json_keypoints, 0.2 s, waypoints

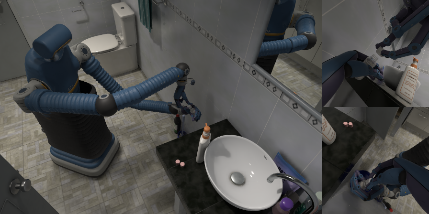R 919 129 845, 56 9 -82, -60 -65 -47, 19, tips 15 24 144, 24 58 143, 5 59 142, -9 35 58. L 969 87 784, 49 -85 16, -70 -50 -52, 0, tips 15 -35 144, 22 -52 141, 6 -46 140, -11 -46 137. Camera 1136 -853 1867, -27 64 -72, 94 35 -3
{"right": {"points": [851.9, 119.0, 944.0, 931.0, 142.1, 854.5, 907.6, 116.7, 835.9], "thumb": [14.8, 24.2, 144.4], "index": [23.6, 58.3, 142.6], "middle": [5.4, 58.5, 142.3], "ring": [-8.8, 35.5, 57.7]}, "left": {"points": [909.5, 189.3, 764.5, 961.8, 81.7, 778.7, 975.7, 91.7, 789.0], "thumb": [15.1, -34.8, 144.2], "index": [22.5, -51.6, 141.4], "middle": [6.0, -46.1, 140.5], "ring": [-11.2, -46.4, 137.0]}}

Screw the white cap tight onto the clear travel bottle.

{"right": {"points": [856.5, 122.1, 937.8, 930.3, 139.8, 844.0, 915.6, 124.2, 832.7], "thumb": [15.3, 34.9, 144.4], "index": [22.6, 53.0, 140.1], "middle": [6.1, 52.6, 139.5], "ring": [-8.8, 34.7, 58.1]}, "left": {"points": [909.7, 189.3, 764.2, 961.9, 81.8, 778.4, 975.8, 91.8, 788.7], "thumb": [15.2, -41.0, 143.5], "index": [21.6, -46.8, 139.7], "middle": [6.0, -46.2, 140.5], "ring": [-11.2, -46.0, 136.8]}}
